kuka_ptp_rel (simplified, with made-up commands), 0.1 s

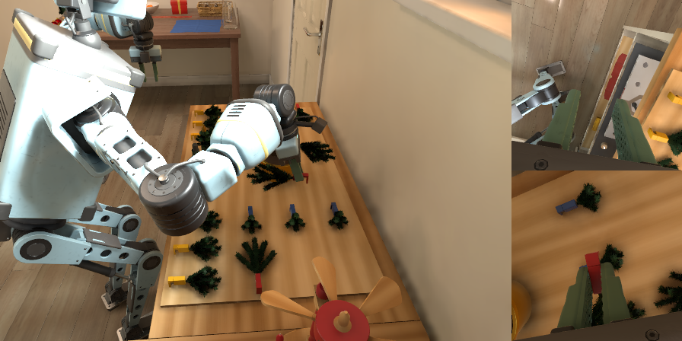R joints 140 92 -95 115 -102 93 62, 431 -540 179, 25 -21 -95, -66 -75 0, 11. L joints 139 65 -93 133 -76 94 131, 378 267 175, -1 0 -100, 89 -46 -1, 34. Torso joints 334. Base. Camera -53 -1013 700, 47 64 -61, 80 -59 0

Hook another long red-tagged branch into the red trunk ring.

R: PTP_REL {A1 -0.68, A2 -1.85, A3 0.83, A4 -0.14, A5 2.17, A6 -1.94, A7 -7.65}
R: GRIP(0.0)
